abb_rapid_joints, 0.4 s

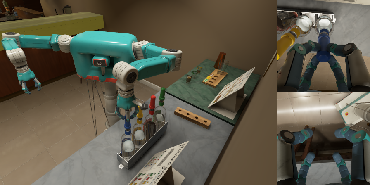R joints 66 84 -58 123 98 -89 -46, 370 -339 268, 0 1 -100, -18 98 1, 56, tips 0 -35 123, 34 0 123, 0 35 123, -35 0 123. L joints 90 59 -72 77 -80 98 57, 533 302 340, -2 0 -100, 95 32 -2, 20, tips 0 17 123, 17 0 124, 0 -17 123, -17 0 123. Torso joints 573. Base. Camera 985 440 814, -79 -16 -59, -21 98 2
T_ROB_R: MoveAbsJ [66.0,84.4,-57.6,123.1,98.2,-89.1,-46.4], vmax, fine, tool0;
T_ROB_R: g_MoveTo 56.4;
T_ROB_R: Set_thumb [0.0,-34.9,123.4];
T_ROB_R: Set_index [34.5,0.0,122.6];
T_ROB_R: Set_middle [0.0,34.8,123.3];
T_ROB_R: Set_ring [-34.6,0.0,123.3];
T_ROB_L: MoveAbsJ [89.9,59.1,-71.9,77.3,-79.6,98.0,56.8], vmax, fine, tool0;
T_ROB_L: g_MoveTo 20.4;
T_ROB_L: Set_thumb [0.0,16.5,123.1];
T_ROB_L: Set_index [17.1,0.0,123.7];
T_ROB_L: Set_middle [0.0,-17.2,123.4];
T_ROB_L: Set_ring [-16.6,0.0,123.4];
Set_torso [572.7];
Set_base [0.0,0.0,0.0];

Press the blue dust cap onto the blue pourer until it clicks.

T_ROB_R: g_MoveTo 56.5;
T_ROB_R: Set_thumb [0.0,-35.2,123.3];
T_ROB_R: Set_index [34.7,0.0,122.6];
T_ROB_R: Set_middle [0.0,34.8,123.5];
T_ROB_R: Set_ring [-34.5,0.0,123.4];
T_ROB_L: MoveAbsJ [93.4,59.8,-70.5,76.8,-78.0,101.7,56.5], vmax, fine, tool0;
T_ROB_L: g_MoveTo 38.5;
T_ROB_L: Set_thumb [0.0,29.6,122.7];
T_ROB_L: Set_index [30.1,0.0,123.2];
T_ROB_L: Set_middle [0.0,-29.4,123.1];
T_ROB_L: Set_ring [-29.6,0.0,123.0];
Set_base [0.2,0.0,0.0];
